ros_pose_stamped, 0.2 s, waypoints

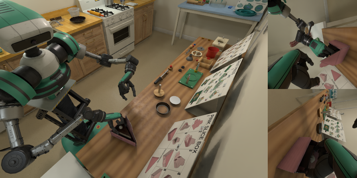R 521 -119 945, 59 -31 -75, 47 88 0, 30, tips 15 15 124, 15 77 125, 6 44 65, -10 42 57, -22 41 52. L 538 11 1090, 61 -64 -47, 73 69 1, 24, tips 15 -20 125, 15 -74 126, 6 -44 74, -10 -40 66, -21 -39 60. Base. Camera 701 -445 1658, -20 66 -72, 96 27 -2
right_pose: {position: {x: 0.5207, y: -0.1190, z: 0.9448}, orientation: {x: 0.224, y: 0.907, z: -0.086, w: 0.346}}
right_gripper: {position: 0.0302}
right_thumb: {thumb_x: 0.0155, thumb_y: 0.0152, thumb_z: 0.1245}
right_index: {index_x: 0.0154, index_y: 0.0765, index_z: 0.1250}
right_middle: {middle_x: 0.0061, middle_y: 0.0444, middle_z: 0.0645}
right_ring: {ring_x: -0.0101, ring_y: 0.0422, ring_z: 0.0575}
right_little: {little_x: -0.0216, little_y: 0.0411, little_z: 0.0518}
left_pose: {position: {x: 0.5379, y: 0.0109, z: 1.0896}, orientation: {x: 0.343, y: 0.787, z: -0.199, w: 0.472}}
left_gripper: {position: 0.0239}
left_thumb: {thumb_x: 0.0151, thumb_y: -0.0199, thumb_z: 0.1246}
left_index: {index_x: 0.0149, index_y: -0.0739, index_z: 0.1256}
left_middle: {middle_x: 0.0063, middle_y: -0.0437, middle_z: 0.0742}
left_ring: {ring_x: -0.0098, ring_y: -0.0401, ring_z: 0.0661}
left_little: {little_x: -0.0215, little_y: -0.0390, little_z: 0.0596}
base: {forward: 0.0000, left: 0.0000, turn_left: 0.000}

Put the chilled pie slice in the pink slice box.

right_pose: {position: {x: 0.5207, y: -0.1190, z: 0.9298}, orientation: {x: 0.222, y: 0.908, z: -0.085, w: 0.346}}
right_gripper: {position: 0.0161}
right_thumb: {thumb_x: 0.0157, thumb_y: 0.0214, thumb_z: 0.1236}
right_index: {index_x: 0.0158, index_y: 0.0702, index_z: 0.1243}
right_middle: {middle_x: 0.0061, middle_y: 0.0445, middle_z: 0.0645}
right_ring: {ring_x: -0.0095, ring_y: 0.0409, ring_z: 0.0580}
right_little: {little_x: -0.0211, little_y: 0.0407, little_z: 0.0520}
left_pose: {position: {x: 0.5267, y: -0.0233, z: 1.0796}, orientation: {x: 0.342, y: 0.789, z: -0.195, w: 0.472}}
left_gripper: {position: 0.0255}
left_thumb: {thumb_x: 0.0152, thumb_y: -0.0186, thumb_z: 0.1246}
left_index: {index_x: 0.0147, index_y: -0.0749, index_z: 0.1255}
left_middle: {middle_x: 0.0062, middle_y: -0.0437, middle_z: 0.0739}
left_little: {little_x: -0.0211, little_y: -0.0392, little_z: 0.0588}
base: {forward: 0.0003, left: 0.0005, turn_left: 0.000}
